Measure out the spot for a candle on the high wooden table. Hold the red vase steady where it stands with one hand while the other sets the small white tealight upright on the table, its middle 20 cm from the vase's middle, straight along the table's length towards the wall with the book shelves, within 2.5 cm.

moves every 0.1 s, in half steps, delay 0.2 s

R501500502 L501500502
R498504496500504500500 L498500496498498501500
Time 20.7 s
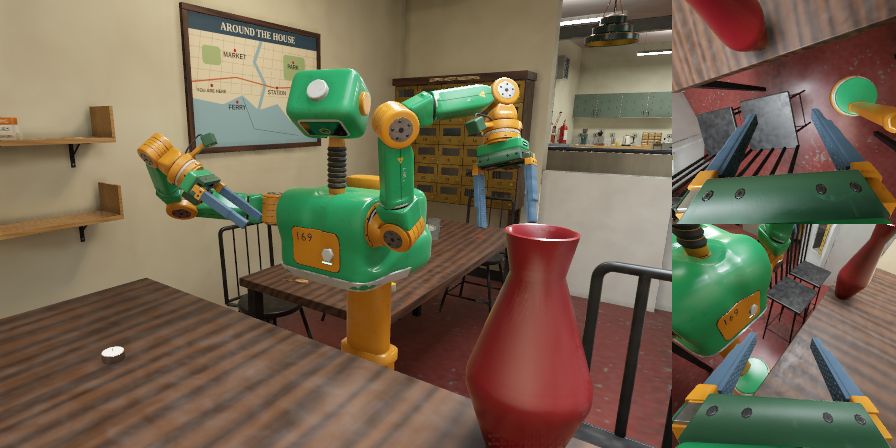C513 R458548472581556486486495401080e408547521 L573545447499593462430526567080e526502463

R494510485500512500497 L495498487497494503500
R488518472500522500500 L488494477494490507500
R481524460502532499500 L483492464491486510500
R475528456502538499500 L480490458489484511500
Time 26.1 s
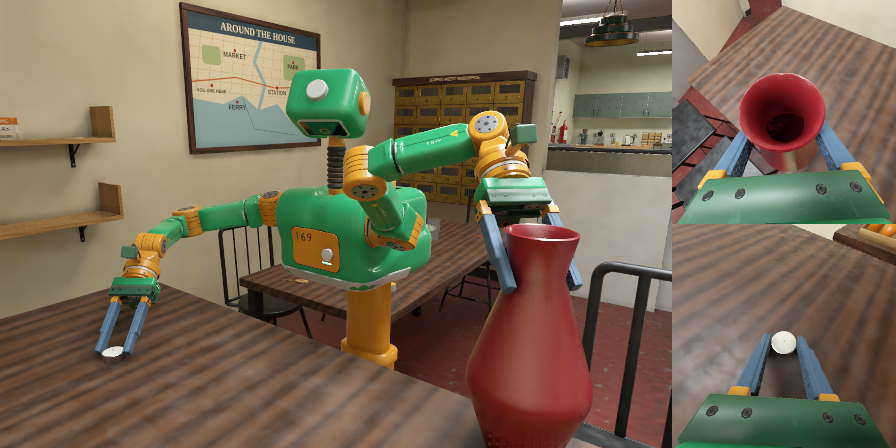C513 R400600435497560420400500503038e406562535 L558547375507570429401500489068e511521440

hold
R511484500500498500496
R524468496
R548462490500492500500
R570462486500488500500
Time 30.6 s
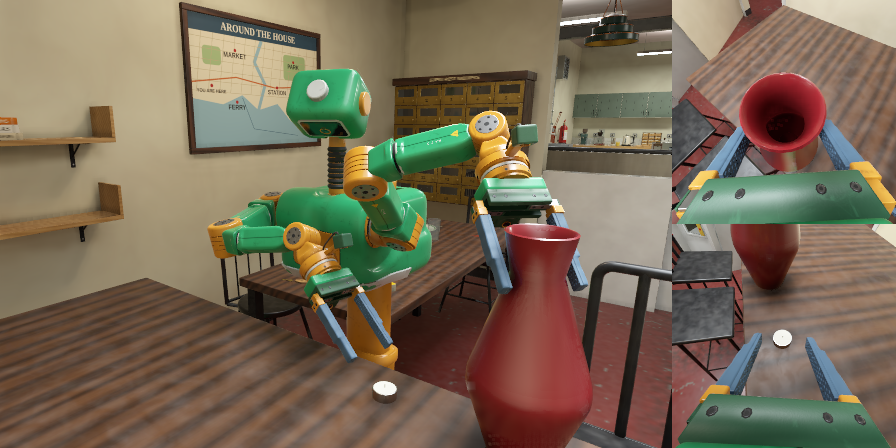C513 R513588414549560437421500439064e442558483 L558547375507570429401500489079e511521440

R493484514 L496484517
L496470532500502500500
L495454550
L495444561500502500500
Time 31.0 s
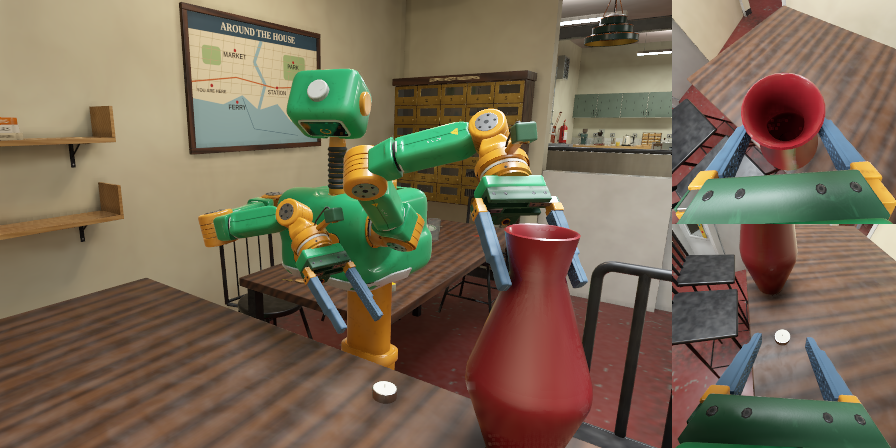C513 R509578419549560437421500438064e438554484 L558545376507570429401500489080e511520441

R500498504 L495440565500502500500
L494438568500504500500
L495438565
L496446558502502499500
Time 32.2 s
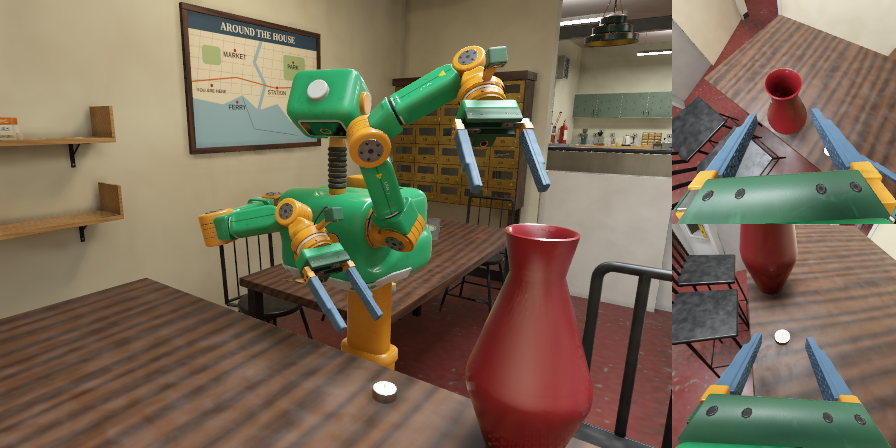C513 R509578419549560437421500438064e438554484 L556522401505570428400500493080e513508455

R498498505 L497498508
R498498505
L498498505
R500500504
hold
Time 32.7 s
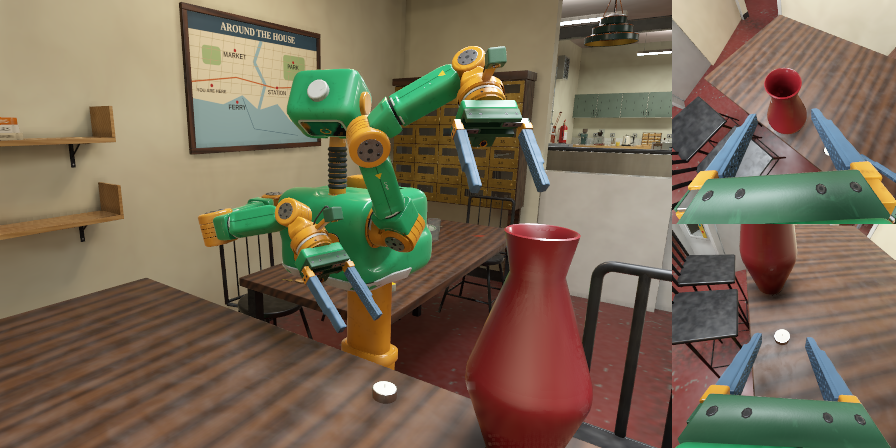C513 R509578419549560437421500438064e438554484 L556522401505570428400500493080e513508455

hold
hold
hold
hold
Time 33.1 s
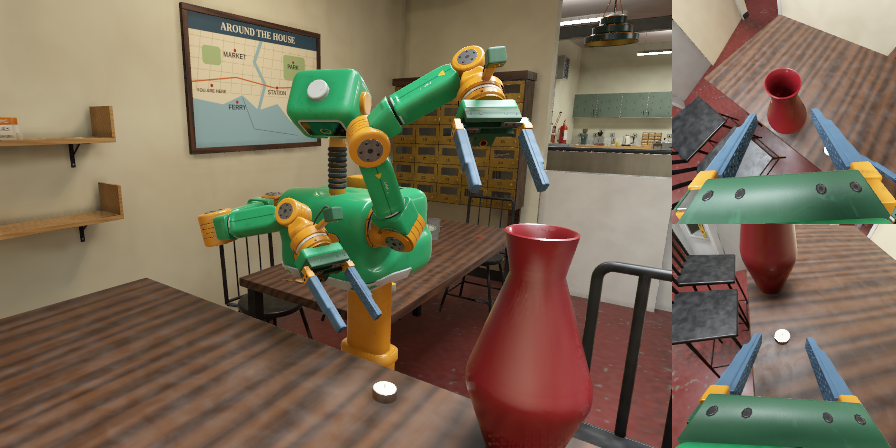C513 R509578419549560437421500438064e438554484 L556521401505570428400500493080e513508455

hold
hold
hold
hold
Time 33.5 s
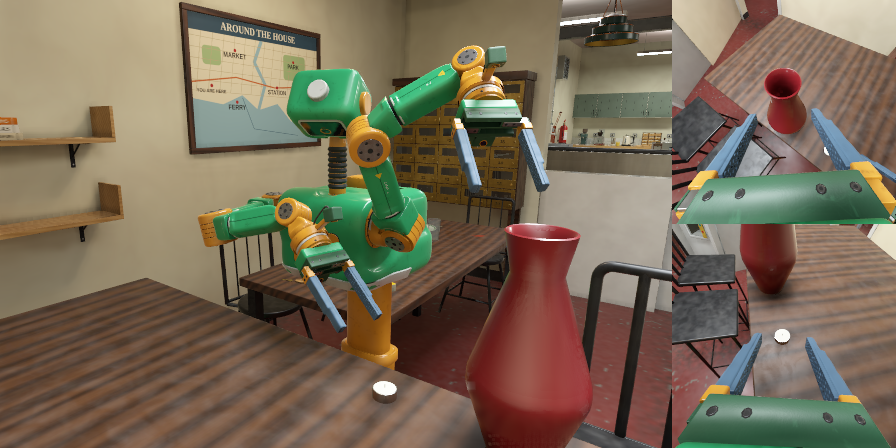C513 R509578419549560437421500438064e438554484 L556521401505570428400500493080e513508455

done
